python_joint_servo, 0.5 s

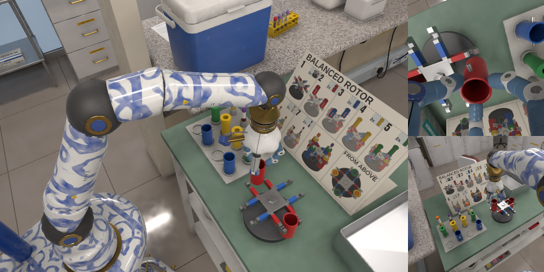R joints 32 23 -4 85 2 73 -52, 452 -279 1065, 0 0 -100, 97 26 0, 33, tips 0 -24 146, 21 12 147, -21 12 146. Torso joints 522. Camera 8 -484 1741, 50 43 -76, 59 -81 -7
arm.servo_j([0.560, 0.395, -0.078, 1.484, 0.030, 1.269, -0.907])
arm.gripper.move(0.033)
arm.move_thumb(0.000, -0.024, 0.146)
arm.move_index(0.021, 0.012, 0.147)
arm.move_middle(-0.021, 0.012, 0.146)
torso.move(0.522)

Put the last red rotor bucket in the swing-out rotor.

arm.servo_j([0.560, 0.421, -0.077, 1.558, 0.033, 1.167, -0.908])
arm.gripper.move(0.018)
arm.move_thumb(0.000, -0.015, 0.143)
arm.move_index(0.010, 0.005, 0.142)
arm.move_middle(-0.011, 0.006, 0.141)
